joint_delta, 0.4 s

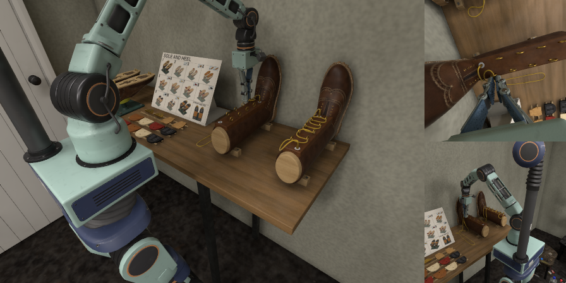R joints -13 42 -26 85 21 58 71, 596 -41 161, 1 0 -100, -100 0 -1, 6. Torso joints 438. Base. Camera -147 -558 534, 60 59 -54, 66 -75 -8

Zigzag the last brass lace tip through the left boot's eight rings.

R466457525524464506434494 B500500500
